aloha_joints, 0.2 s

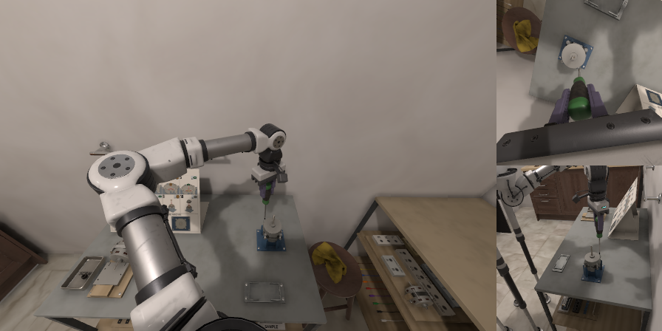R joints -32 109 87 108 71 87 -96, 668 -190 269, 0 0 -100, -34 94 0, 29. Torso joints 660. Base. Camera 256 -20 707, 79 -19 -58, -23 -97 0
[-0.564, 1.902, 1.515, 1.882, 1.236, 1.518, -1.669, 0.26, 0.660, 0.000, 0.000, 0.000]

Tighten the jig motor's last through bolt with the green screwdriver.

[-0.564, 1.900, 1.513, 1.883, 1.240, 1.519, -2.211, 0.00, 0.659, 0.000, 0.000, 0.000]
